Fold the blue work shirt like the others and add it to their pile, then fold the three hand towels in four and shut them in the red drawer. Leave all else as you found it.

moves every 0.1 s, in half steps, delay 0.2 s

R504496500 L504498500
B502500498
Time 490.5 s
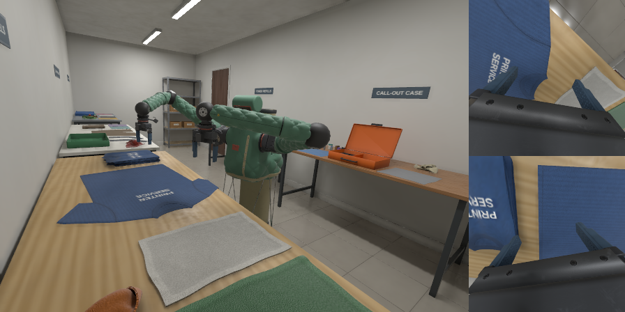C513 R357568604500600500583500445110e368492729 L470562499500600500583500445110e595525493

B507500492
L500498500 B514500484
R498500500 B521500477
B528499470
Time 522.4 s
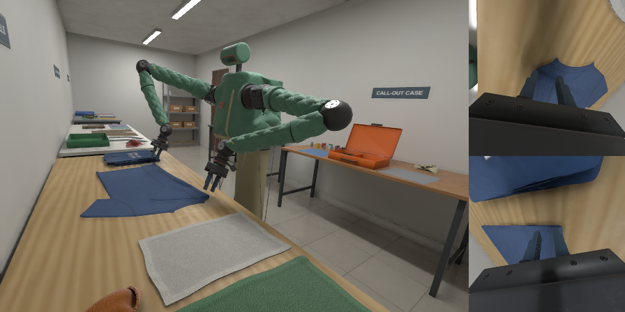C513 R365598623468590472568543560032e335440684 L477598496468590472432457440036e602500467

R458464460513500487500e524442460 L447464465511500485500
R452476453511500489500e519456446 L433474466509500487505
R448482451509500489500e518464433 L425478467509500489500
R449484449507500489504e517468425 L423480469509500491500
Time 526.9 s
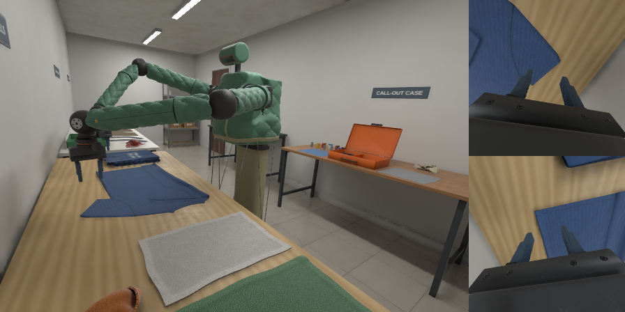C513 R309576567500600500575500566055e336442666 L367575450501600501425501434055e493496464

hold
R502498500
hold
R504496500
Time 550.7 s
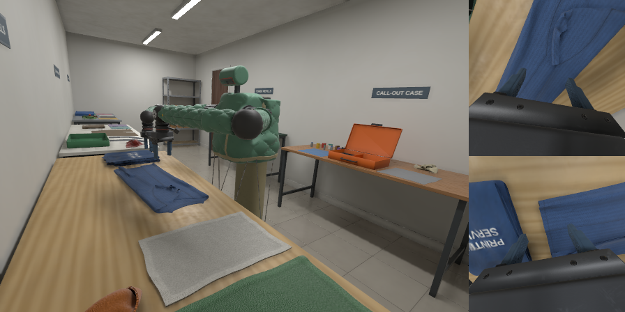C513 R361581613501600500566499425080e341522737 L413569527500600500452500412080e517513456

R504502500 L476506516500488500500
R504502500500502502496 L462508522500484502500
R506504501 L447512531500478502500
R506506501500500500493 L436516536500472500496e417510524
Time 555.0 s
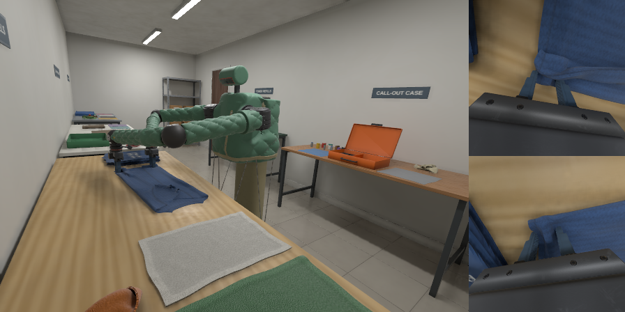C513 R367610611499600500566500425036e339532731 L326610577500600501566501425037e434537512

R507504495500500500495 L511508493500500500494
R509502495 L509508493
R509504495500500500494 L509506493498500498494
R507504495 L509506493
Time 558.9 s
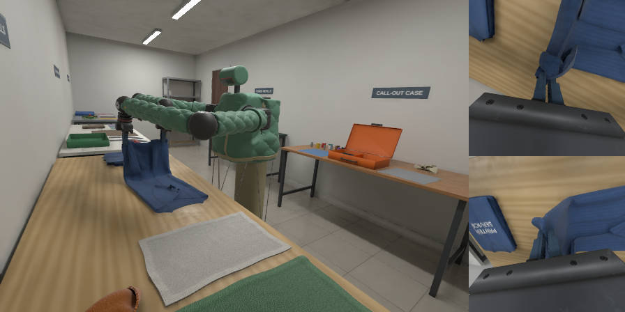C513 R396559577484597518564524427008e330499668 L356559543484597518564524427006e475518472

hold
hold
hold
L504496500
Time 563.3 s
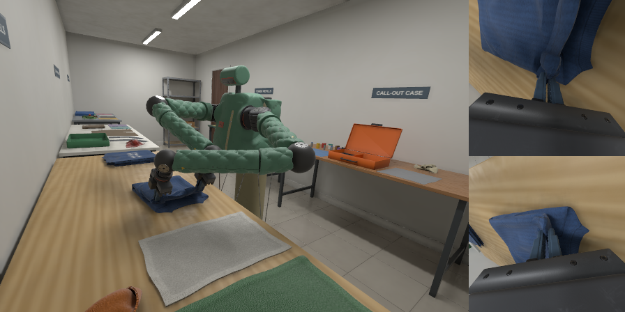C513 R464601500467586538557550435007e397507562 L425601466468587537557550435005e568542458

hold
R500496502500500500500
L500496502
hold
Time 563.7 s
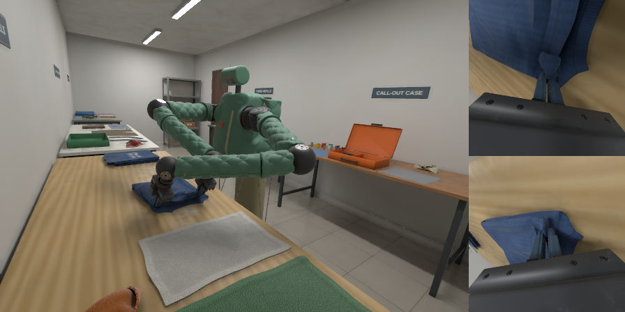C513 R464605499467586538557550435007e399510561 L426605465466587537558550435005e569543458

hold
R500496504 L500496504
R497496506 L498494504
hold
L498496504
hold
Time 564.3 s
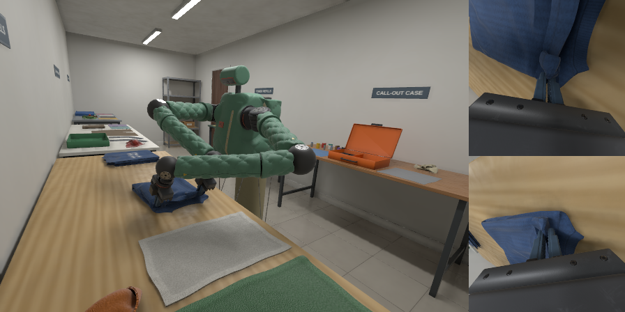C513 R464605499467586538557550435007e399510561 L425605465466587537558550435005e569543458

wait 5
R500498502
hold
hold
hold
R500496504500500500522 L500498502500502500525
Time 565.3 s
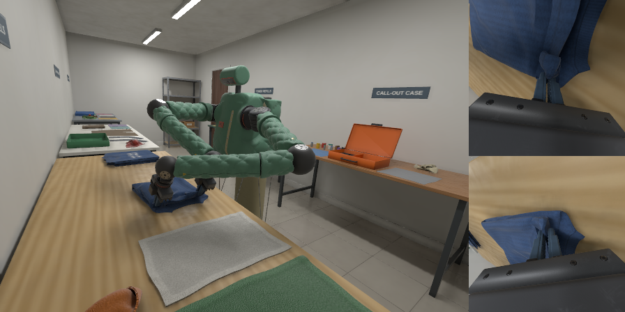C513 R464605499467586538557550435007e398510561 L425605465467587537558550435005e568543458

hold
L500496502500500500500
hold
hold
hold
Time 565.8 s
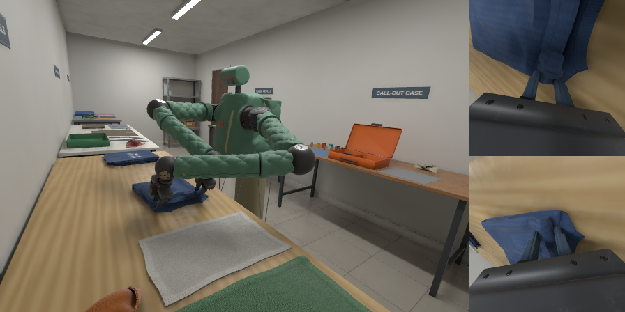C513 R464605499467586538557550435029e398510561 L425605465467587538557550435030e568543458

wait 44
R502496502
R502488500 L504488500
R504476498498500500503 L509474495498502500503e496490498
R506458497496500496500e502484500 L511456491494506497503
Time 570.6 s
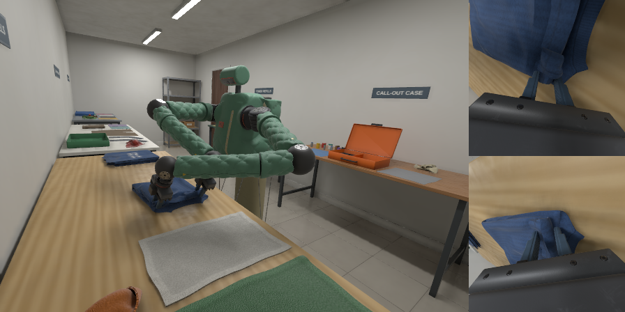C513 R464605499467586538557550435029e398510561 L425605465467586538557550435030e568543458

R508446499493500493510 L511444489490508495507
R504444504489500491500 L507444493484514495500
R499446510485500487507 L500446498479518492507
R495452516483500484500 L493452505477522492500
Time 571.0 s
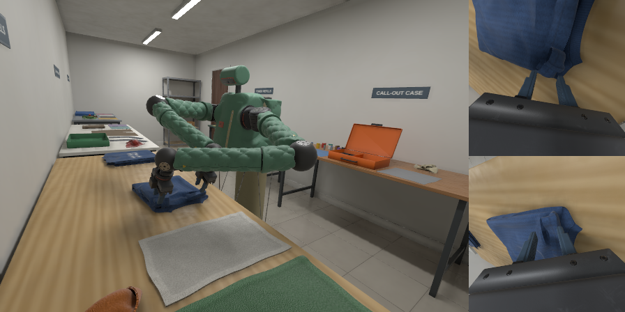C513 R465597498470589534558546433039e397505562 L427596462470589535555546430039e569539457

R492456517483500484503 L491454507477524492504
R492464519485500487500 L489462511481528492500
R490472519487500491500 L489470513482530494500
R490482521491500493500e472496521 L484480517486532497500e456494494
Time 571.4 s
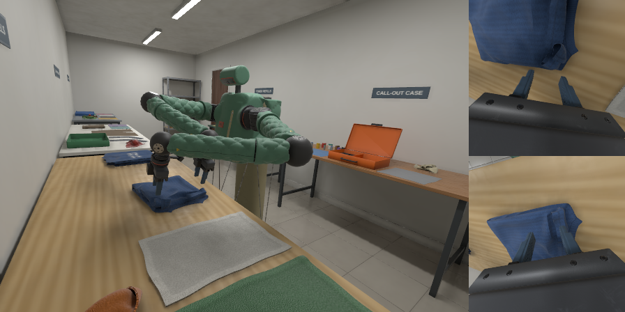C513 R464587501479595524563531429049e387500569 L426587463480595524544530416050e564535456

R486490523494500495500 L484488521490532499500e462492494
R486494525496500496500 L482490522492534499500e458500496
R484494525 L480492524492534499500e456508498
R484494525496500498500 L480492524492536499500e456504498
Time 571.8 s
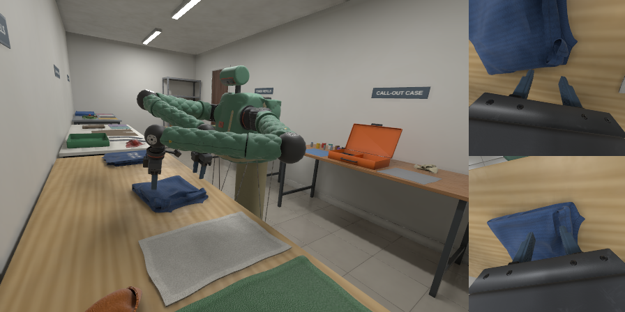C513 R461584505484597517564524427049e379498575 L423583466487597519524521405050e557532454

R483496527496500498500 L482494522492536501500e460502498
R483496527496500496500 L482492522492536501500
R486494525 L480490522492534499500
R486496525496500498500 L480492522494534499500
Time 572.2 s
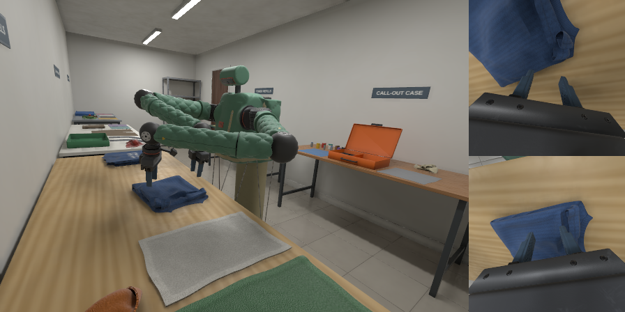C513 R458584510486598515564521426049e374497580 L418583470491598516498516401050e550532454

R484496525496500498500 L480494522494534499500
R484494525496500496500 L480494522492534499500
R486494525 L480492522492536499500
R484494525496500498500 L480490522492536501500
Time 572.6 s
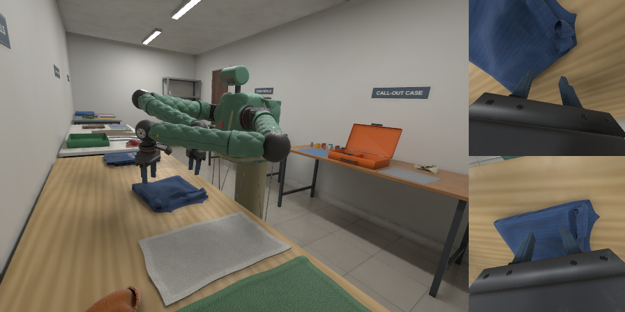C513 R454583514488598513565517426049e368497585 L414582474495599513473511404050e543531454

R486494525496500498500 L480492522492534501500e466494501
R484494525496500498500 L482492522492534499500
R484496525498500498500 L480492522492534499500
R484496525498500496500e477502526 L480492522494536499500
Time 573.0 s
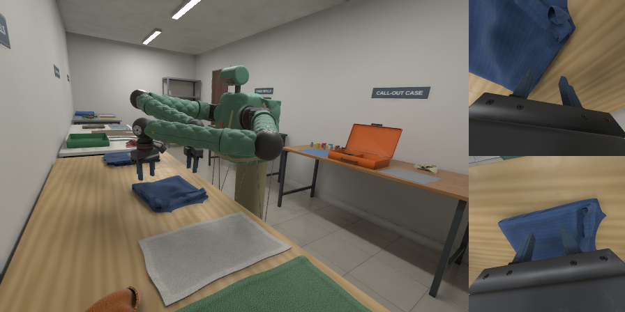C513 R451583519490599510565514426049e363497591 L410581478498600508452506413050e536530454

R484496525496500496500e477506526 L480492522494536499500
R484494525496500498500 L480492522494534501500
R484496525496500498500 L480494522494536501500
R484498525 L482498524494536499500
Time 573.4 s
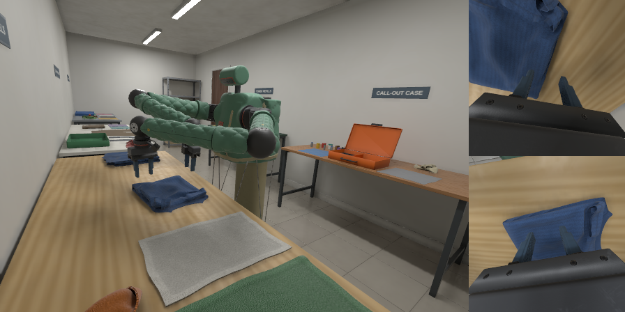C513 R447582524493599508566511425049e358497597 L405580483500600503428502430050e529529454

R482498522498500498500 L481500526496536500500
R482498522498500498500 L483500527498536500500
R480500522 L485502527500534500500
R480500522498500500500 L485502529500536500500
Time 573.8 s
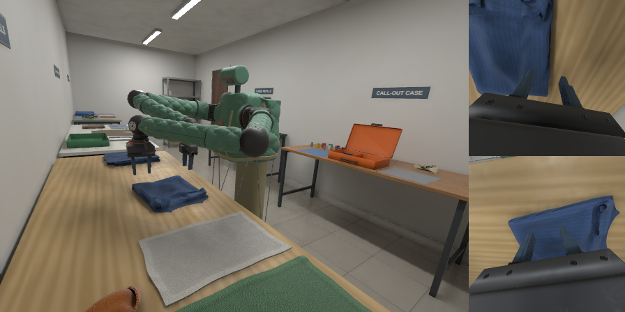C513 R444582528494600506566508425049e354497603 L401580487500600500413500451050e523528455

R482500522498500498500 L485502529500536500500
R482500522 L485500529500536500500e471502505
R480500520e484506525 L485502529500534500500e471502505
R480500520498500500500e483504527 L485502529500536502500e469504507
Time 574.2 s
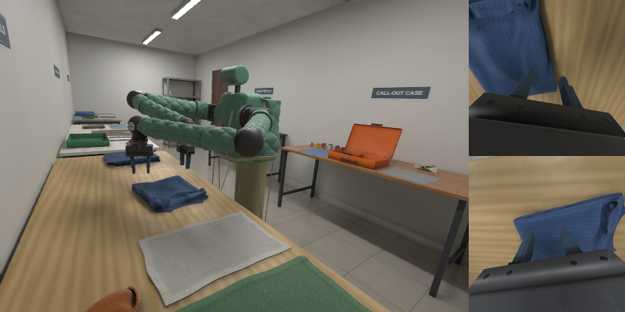C513 R439583533496600505566507425049e350498609 L398581493500600500403500476050e519529456

R480500522e483510527 L485502527500536502500
R480502522498500498500e481512530 L485502529500536500500
R480502522 L483502529500536500500
R480500522498500498500 L483502529500536500500
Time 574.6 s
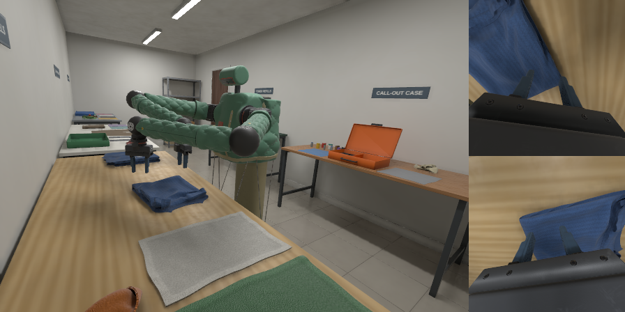C513 R435584537496600504566506425049e346498614 L395582498500600500400500502050e515528457

R480500522 L485502527500536500500
R482500522498502500500 L485502529500536500500
R482500522498502500500 L485502529500536500500
R482500522498500498500 L485502529500534500500
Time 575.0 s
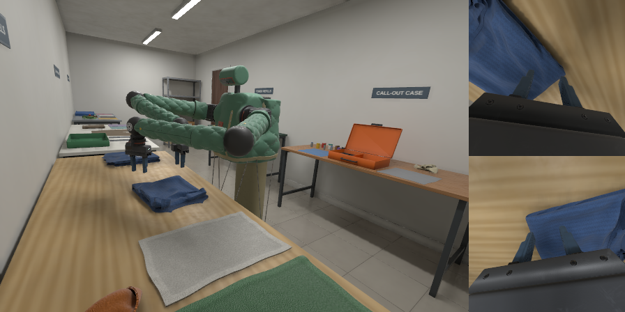C513 R431584540497600503566504425049e343499621 L392583503500600500403500525050e510529458

R480500520 L485502529500534500500
R480500520498500500500 L485502529500536502500
R480500522498500500500 L485502529500536502500e471502509
R482500522498500498500 L485502527500534500500
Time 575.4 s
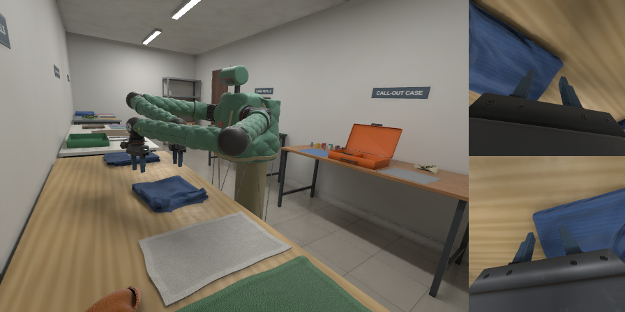C513 R427585544498600502566503425049e340500627 L389584508500600500413500549050e505530459

R482500518 L486500525500532500500
R485500515e490506523 L490500521500524500500
R491498511498500500500e495500516 L495500514500516500500
hold
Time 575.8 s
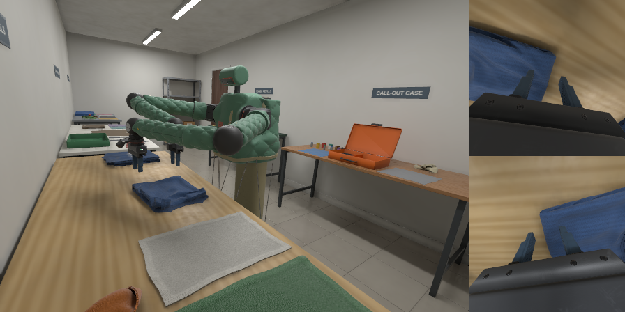C513 R422586549499600501566501425049e337501634 L385585514500600500430500572050e500529461

hold
hold
hold
hold
hold
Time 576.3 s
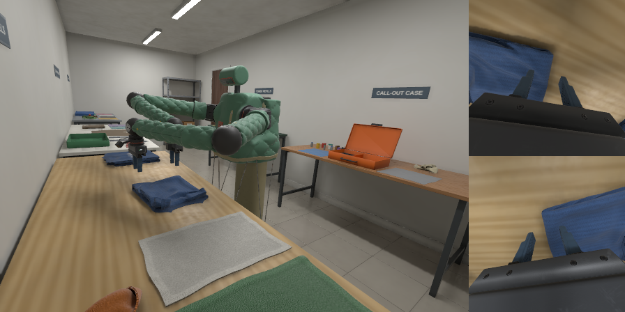C513 R421586549499600500566500425049e336500636 L384585515500600500434500575050e499530461

hold
R500504502 L502504504
R500512502 L504512504
R496526500 L503524506
R494536499 L501536506
R494546499 L501548508
R492552499 L503552508
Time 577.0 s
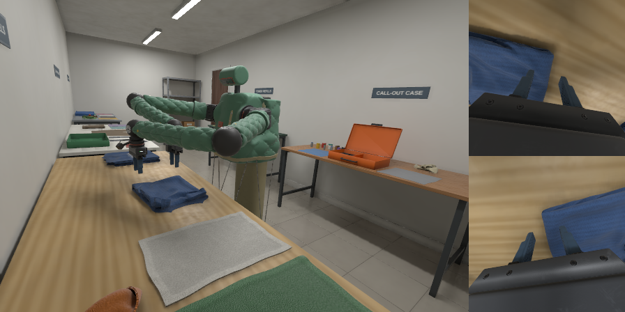C513 R421588549499600500566500425049e336502636 L385587515500600500434500575050e499531461

R492556499 L503554508
R496556500e501538494 L503556506e493530507
R498550502e501532492 L502550504e491524507
R500542502 L502542502
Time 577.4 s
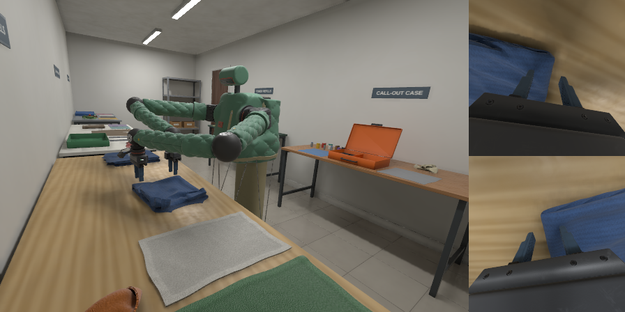C513 R419598549499600500566501425049e336510635 L385598517500600500434500575050e499537462

R502530502 L502530504
R502518502 L500518502
R500508502 L500508502
hold
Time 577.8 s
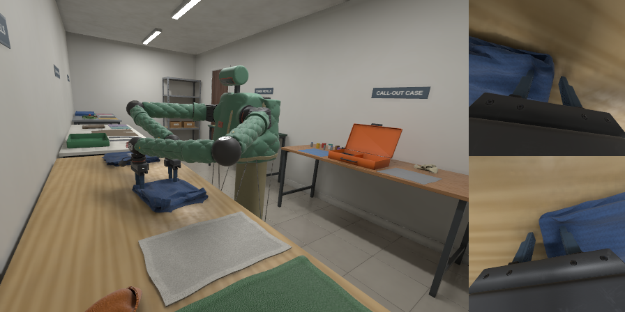C513 R419609549499600500566500424049e336515634 L385609517500600500434500575050e499541463

L500506502500500500500
hold
hold
hold
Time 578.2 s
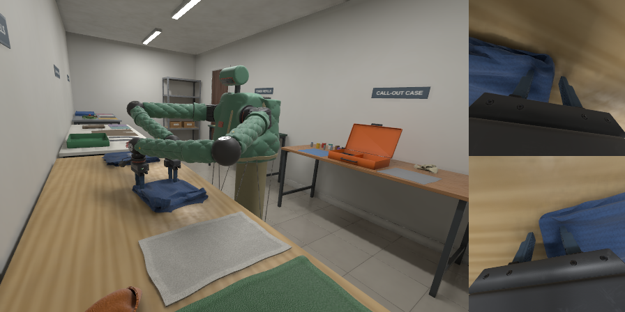C513 R419610548500600499566500424049e336515634 L385610517500600499434501575051e498541463

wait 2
R502508500496500498496 L504506500496500498494
R504508498493500493491 L504506496493500493489
R504508498489500491500 L504506498489500489500
R502508500489500491494 L504506498489500489495
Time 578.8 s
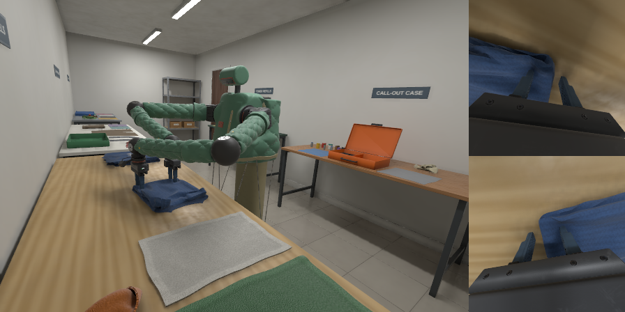C513 R419610548501600498566498425049e335516635 L385610517501600498434503575046e497541464

R504506498 L504506498
R504506498500500498495 L506504497500500500493
R506506497 L509504495
R506506499502500502493 L507504495502500500494
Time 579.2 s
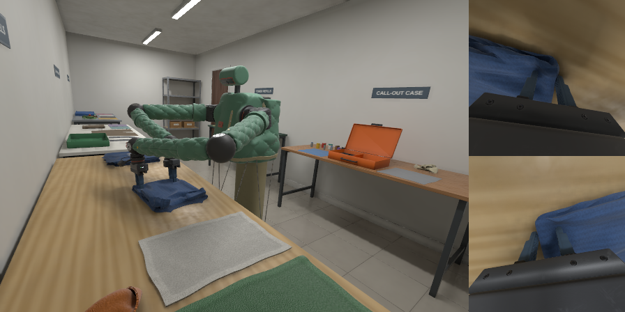C513 R420610547507599490565488425035e334519640 L386610516508599490434512574036e493539465

R506506499 L506504497
R504506498502500500493 L506504497500500500492
R504506496 L506504497
R506506497500500500490 L506506497500500500490
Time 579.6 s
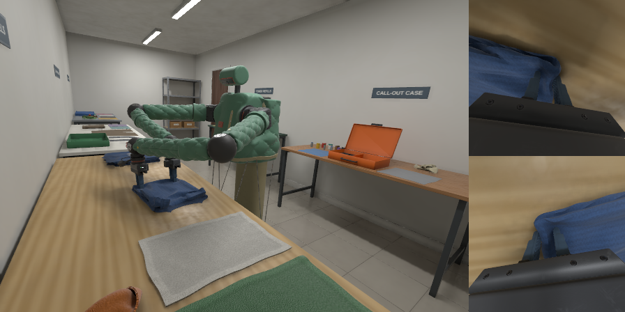C513 R420610547507599491565488425025e334520639 L387610515508599491434512574026e494539464

R508506497500500502490 L509504495500500500490
R508506497500500502492 L509506493500500500493
R506506497502500500493 L509506495502500500493
R506508501502500500494 L506506499502500500495
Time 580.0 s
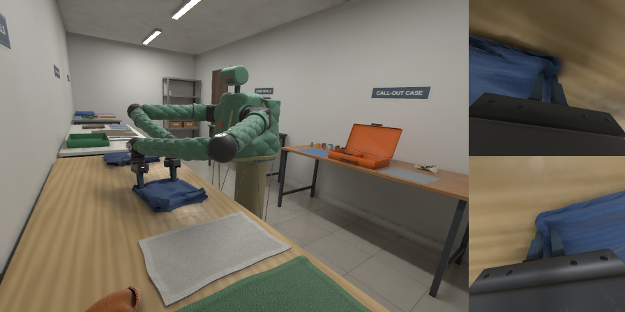C513 R421610546508599490565488425015e334520638 L387610515508599490434513574014e495538464

R504506502502500500494 L504508498500500500495
R504506502500500500495e503502494 L504508500
R504508502500500500495
R504506502500500500495
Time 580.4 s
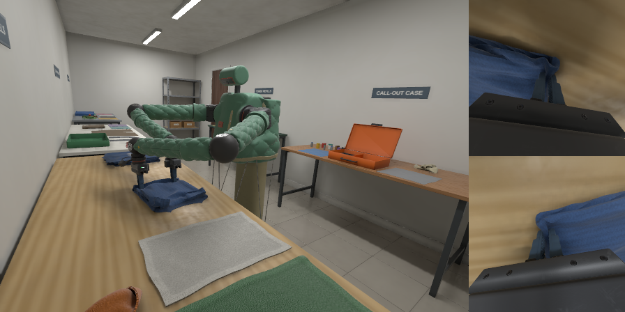C513 R421610545507599491566488425010e335520637 L388609514507599491434512575008e496538463

hold
hold
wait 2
R506496501 L506496499
R506482497 L506482497
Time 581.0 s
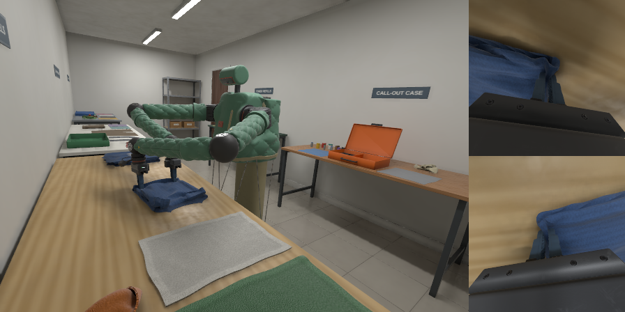C513 R421610545507599490566488426008e335519637 L388609514507599491434512574008e496538464

R509458493 L509458495
R511434489 L509434493
R515420487e507458485 L511418491
R517418488502500500500 L513418491
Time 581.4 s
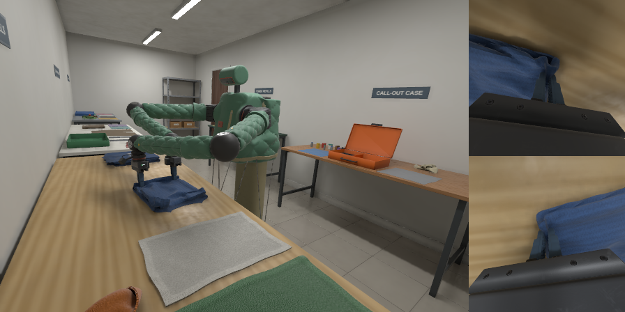C513 R422604544507599491566488425008e335517636 L389604513508599491434512574007e497536463

R518418484 L515416487502500500500e513462491
R518422482502500502500 L516422483
R518422480504500502500 L518422480502500502500
R518422480e517458473 L518422482504500502500
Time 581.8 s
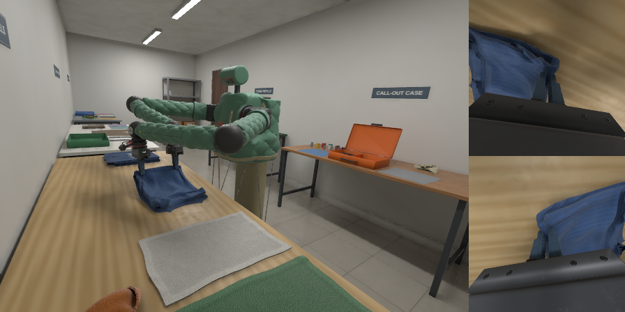C513 R425589541507599491566489425008e337507633 L391589511507599491434511575007e501528461

R520422480502500502500 L520418480
R520420480502500502500 L520422480502500502500
R520420480504500502500 L518420480502500502500
R520422480e508486483 L518422482502500502500e518468496
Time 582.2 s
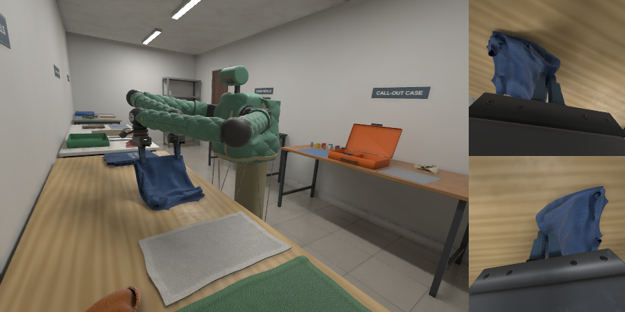C513 R430571535505600494566492425008e340496628 L396571505506600494434509575007e507521458

R518422482502500502500e520458478 L516420483502500502500e517466494
R513422485502502502500 L515420485502500502500e514474497
R515416487504500504500 L513416487502500502500e510470499
R513422491 L511420491504500502500
